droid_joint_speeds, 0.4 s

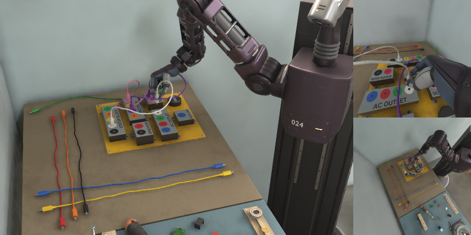R joints 162 34 75 136 -77 -73 -102, 155 -491 89, 62 17 -77, 26 -97 0, 1, tips 12 30 104, 14 49 106, 6 38 53, -9 36 47, -18 35 42. Torso joints 502. Base. Camera 1227 183 829, -73 -41 -55, -48 88 -1

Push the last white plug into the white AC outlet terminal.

[0.00, 0.00, -0.01, 0.00, 0.00, -0.01, 0.00, 0.99, 0.000, 0.000, 0.000, 0.000, 0.000, 0.000, 0.000, 0.000, 0.000, 0.000, 0.000, 0.000, 0.000, 0.000, 0.000, 0.000, 0.000, 0.000, 0.000]
